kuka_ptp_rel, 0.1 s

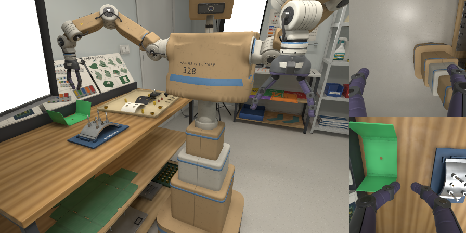R joints -15 130 -29 76 -49 48 1, 254 -681 225, 0 0 -100, 0 100 0, 17, tips 0 -21 149, 0 13 150. L joints 144 35 -134 100 -75 39 -126, 388 331 286, 0 0 -100, 0 -100 0, 126, tips 0 75 146, 0 -74 147. Torso joints 498. Base. Camera 1000 294 485, -83 -41 -38, -43 90 -2

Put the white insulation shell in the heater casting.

R: GRIP(109.9)
R: SET_thumb({thumb_x 0.0, thumb_y -8.7, thumb_z -1.7})
R: SET_index({index_x 0.0, index_y 16.4, index_z -4.2})
